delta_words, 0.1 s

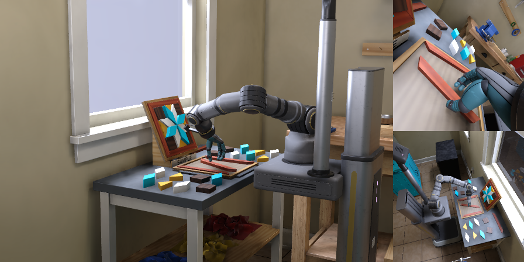R 79 482 2121, 0 100 0, 78 0 62, 33, tips 12 16 104, 18 62 105, 4 62 105. Base. Camera 527, 0 17 99, 100 -1 0

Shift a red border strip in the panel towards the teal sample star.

R right 4 away 6 cw 2 close 1t500500500i500500500m500500500 B500500500
